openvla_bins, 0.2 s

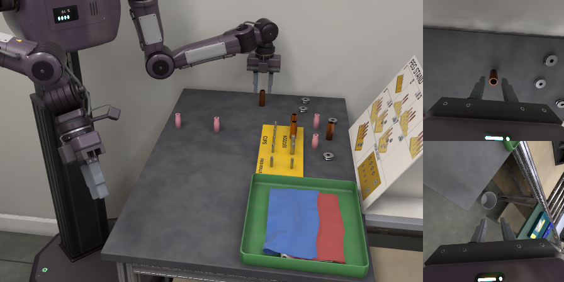R -231 105 1006, 33 94 7, 52 -12 -84, 31. L 178 -181 1697, 1 86 51, 98 9 -16, 37. Base. Camera 1604, -1 -86 -51

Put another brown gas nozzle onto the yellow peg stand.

128 128 128 128 128 128 73 128 138 134 128 128 128 85 128 128 128
